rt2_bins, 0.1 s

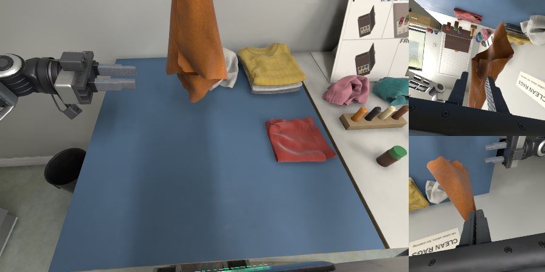R 479 -15 509, 43 33 -84, -23 94 26, 2. L 468 120 271, 7 -99 -14, 100 7 0, 32. Base. Head -5 55. Camera 112 -6 545, 57 -5 -82, -9 -100 0

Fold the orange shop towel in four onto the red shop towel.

0 127 128 128 127 127 133 255 131 128 129 128 128 126 181 128 128 128 128 128
